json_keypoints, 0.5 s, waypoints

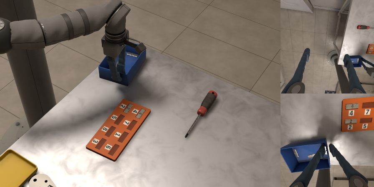R 492 108 847, 0 0 -100, 44 -90 0, 15. L 540 501 1102, 0 0 -100, 21 -98 0, 124. Camera 1371 -518 1886, -53 44 -73, 65 76 -2
{"right": {"points": [492.4, 107.6, 966.5, 484.4, 123.2, 846.6, 499.8, 92.1, 846.5]}, "left": {"points": [540.3, 501.0, 1221.5, 555.7, 430.6, 1101.6, 525.0, 571.3, 1101.5]}}

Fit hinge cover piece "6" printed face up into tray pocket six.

{"right": {"points": [489.8, 114.2, 990.9, 483.0, 127.1, 870.9, 495.9, 101.1, 870.9]}, "left": {"points": [540.1, 500.5, 1221.6, 555.5, 430.2, 1101.6, 524.7, 570.8, 1101.6]}}
